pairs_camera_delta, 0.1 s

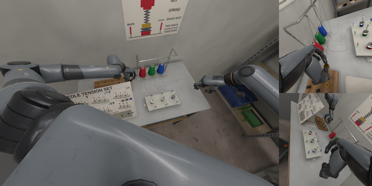R 390 -20 597, 0 48 88, -86 -45 24, 19, tips 17 22 107, 26 71 109, 6 44 75, -13 40 66. L -69 -98 733, -1 66 75, -66 56 -50, 5, tips 17 -30 108, 25 -58 109, 6 -45 64, -14 -42 56. Base. Head 22 62. Camera 740, 0 -47 -88

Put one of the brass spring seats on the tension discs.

R: position x=+0 y=+0 z=+0 thumb thumb_x=+0 thumb_y=-1 thumb_z=+0 index index_x=+0 index_y=+0 index_z=+0 middle middle_x=+0 middle_y=+0 middle_z=+0 ring ring_x=+0 ring_y=+0 ring_z=+0 | L: position x=+45 y=+16 z=-26 rotation rx=+0.7 ry=-1.5 rz=-0.7 grip=-5 thumb thumb_x=+1 thumb_y=-7 thumb_z=-3 index index_x=-1 index_y=+6 index_z=-3 middle middle_x=+0 middle_y=+0 middle_z=+0 ring ring_x=+0 ring_y=+0 ring_z=+0 | base forward=+0 left=+0 turn_left=+0.0
